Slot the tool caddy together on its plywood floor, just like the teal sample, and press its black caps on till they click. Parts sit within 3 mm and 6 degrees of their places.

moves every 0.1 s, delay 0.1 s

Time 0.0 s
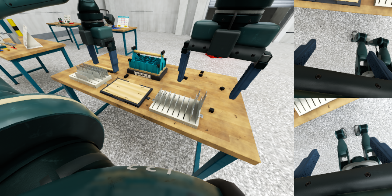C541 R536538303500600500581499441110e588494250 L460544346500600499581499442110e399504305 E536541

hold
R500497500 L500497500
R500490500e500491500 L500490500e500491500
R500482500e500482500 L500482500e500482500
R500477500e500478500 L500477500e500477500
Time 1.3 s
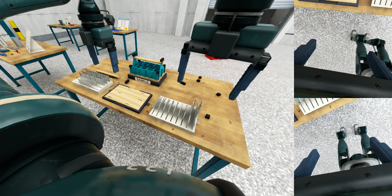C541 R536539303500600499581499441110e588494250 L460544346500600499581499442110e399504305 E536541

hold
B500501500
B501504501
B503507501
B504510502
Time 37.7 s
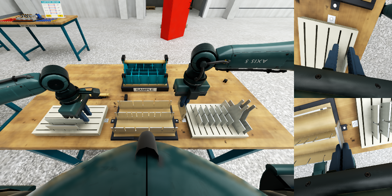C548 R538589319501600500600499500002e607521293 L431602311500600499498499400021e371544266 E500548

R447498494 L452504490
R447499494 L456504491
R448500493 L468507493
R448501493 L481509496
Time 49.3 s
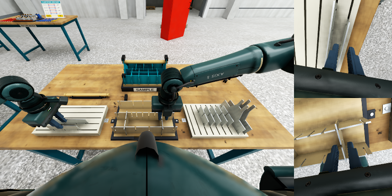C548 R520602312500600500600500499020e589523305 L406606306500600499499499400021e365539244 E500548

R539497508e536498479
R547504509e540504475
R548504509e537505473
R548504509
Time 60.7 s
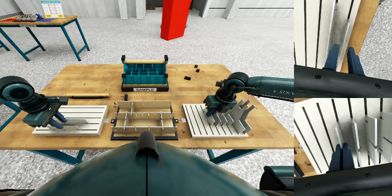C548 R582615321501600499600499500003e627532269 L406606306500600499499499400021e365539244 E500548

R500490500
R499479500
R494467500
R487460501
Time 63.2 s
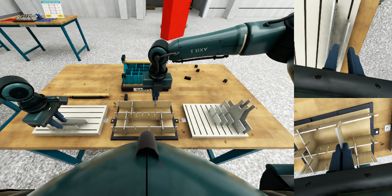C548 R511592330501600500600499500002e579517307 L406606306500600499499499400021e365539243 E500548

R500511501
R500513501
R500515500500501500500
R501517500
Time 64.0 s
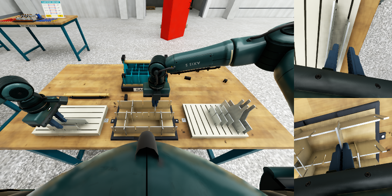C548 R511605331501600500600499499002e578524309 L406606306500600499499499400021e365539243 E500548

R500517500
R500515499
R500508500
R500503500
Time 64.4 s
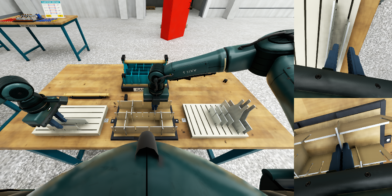C548 R511611330501600500600499499002e577528310 L406606306500600499499499400021e365539243 E500548

hold
hold
R500502500500500500518
hold
hold
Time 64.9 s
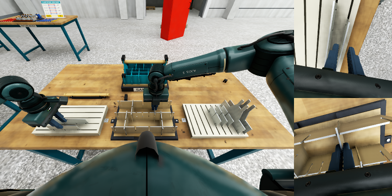C548 R511612330501600500600499499008e577528310 L406606306500600499499499400021e365539244 E500548

hold
hold
hold
R500494500
R500483500
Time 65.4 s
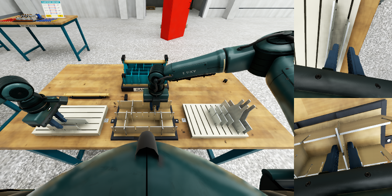C548 R511612330501600500600499499020e577528310 L406606306500600499499499400021e365539244 E500548

R505472500e508482495
R513465499e516478491
R527473497e528484487
R542491495e539494483
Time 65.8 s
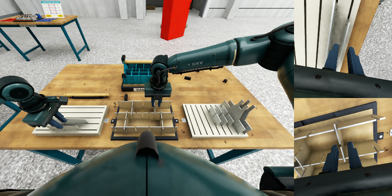C548 R514601330501600500600499499020e581522308 L406606306500600499499499400021e365539243 E500548

R552504495e545501479
R554505495e544503476
R553503494e543503472
R554503494e541504469
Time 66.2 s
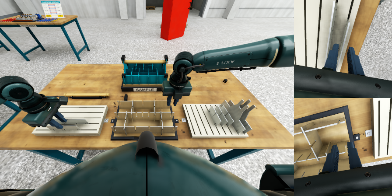C548 R531600328501600500600499499020e599521299 L406606306500600499499499400021e365539243 E500548

R554503494e538506467
R554504495e535507465
R554505495e531508464
R553504495
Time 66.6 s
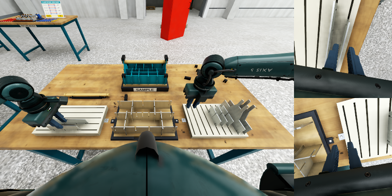C548 R558601325500600500600500499020e616523284 L405606306500600499499499400021e365539243 E500548

R553504495
R552505494
R543506496
R529509497
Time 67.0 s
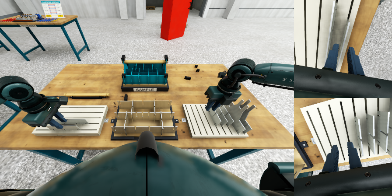C548 R581603322500600499600500499020e627529267 L406606306500600499499499400021e365539243 E500548

R515509499
hold
R501501500
hold
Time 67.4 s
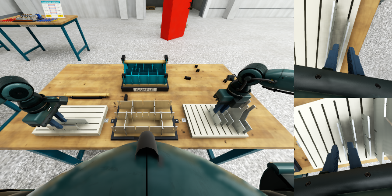C548 R589606321501600499600499499020e630531262 L405606306500600499499499400021e365539243 E500548

hold
R500509500
R500518500500499500500
R500520500
R500517500
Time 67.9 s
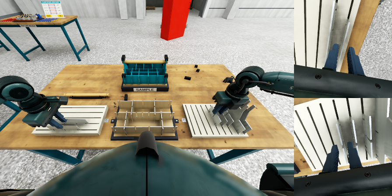C548 R589610321501600499600499500020e629532263 L406606306500600499499499400021e365539244 E500548

R500510500
R500504500
hold
R500500500500500500480
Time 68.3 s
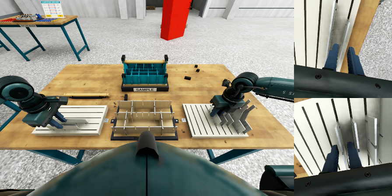C548 R589615321501600499600499500020e629533264 L406606306500600499499499400021e365539243 E500548

hold
hold
hold
hold
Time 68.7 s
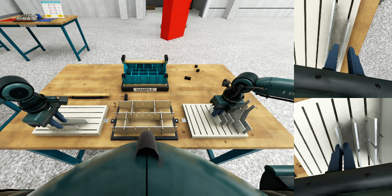C548 R589615321501600499600499500003e629533264 L406606306500600499499499400021e365539243 E500548

hold
R500498500
R500490500
R499480500
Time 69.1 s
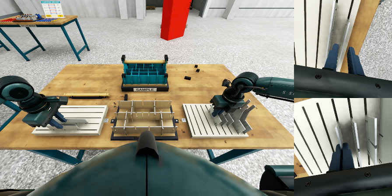C548 R589614321501600499600499500002e629533264 L406606306500600499499499400021e365539243 E500548

R495468500
R488462498
R473468497
R459479496
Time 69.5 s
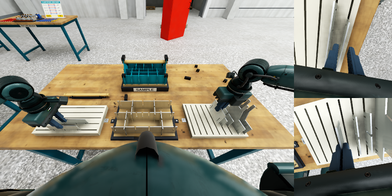C548 R585600321501600500600499500002e630531262 L406606306500600499499499400021e365539244 E500548

R452486495
R451488495
R451488494
R452488494e476484531
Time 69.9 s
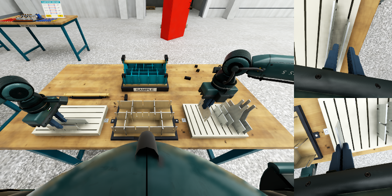C548 R565594319501600499600499500002e624526273 L406606306500600499499499400021e365539244 E500548

R451489495e473483531
R451489496e470486531
R451491495e467488530
R451494494e464489529
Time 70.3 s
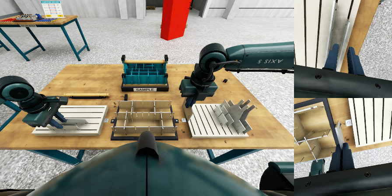C548 R543589317501600500600499500002e612519287 L406606306500600499499499400021e365539244 E500548

R450496494e461492528
R450499494e458494526
R450500495e456495523
R450500495e456496520
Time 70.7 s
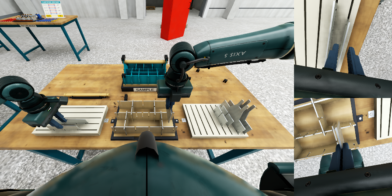C548 R521588315501600500600499500002e595515300 L406606306500600499499499400021e365539244 E500548

R450500495
R450501495
R452501495
R457501495
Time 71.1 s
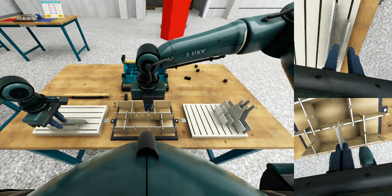C548 R499588313501600500600499500002e574515308 L406606306500600499499499400021e365539243 E500548

R469506496
R483511498
R494508500
hold
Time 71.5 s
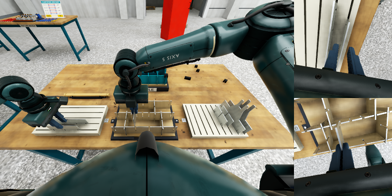C548 R488591312501600500600499500002e560517310 L406606306500600499499499400021e365539244 E500548

hold
R501504500
R500509500500501500500
R500512500
R500513500
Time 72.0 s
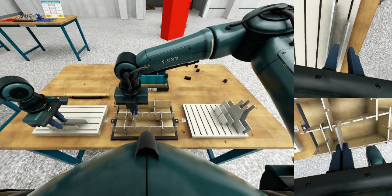C548 R488593312501600500600499499002e560518311 L406606306500600499499499400021e365539244 E500548

R500515500e497504501
R500517500
R500518500
R501518500
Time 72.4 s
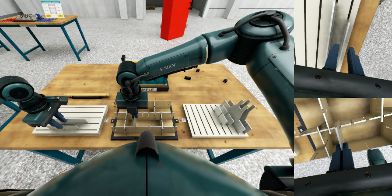C548 R488600312501600500600499499002e559521312 L406606306500600499499499400021e365539244 E500548

R500518500
R500518500
R500517500
R500515500
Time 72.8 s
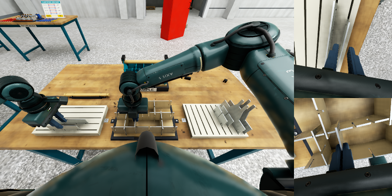C548 R488608312501600500600499499002e558525312 L406606306500600499499499400021e365539243 E500548

R500508500
hold
hold
R500502500500500500518
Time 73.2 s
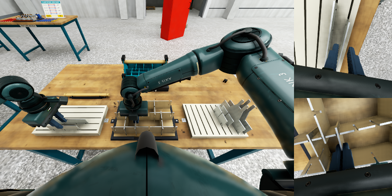C548 R488612312501600500600499499002e557528313 L406606306500600499499499400021e365539244 E500548

hold
hold
hold
hold
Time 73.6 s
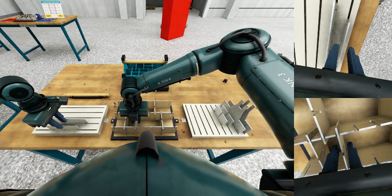C548 R488612312501600500600499499020e557528313 L406606306500600499499499400021e365539243 E500548

hold
R500494500
R500483500
R504471500
R511462501
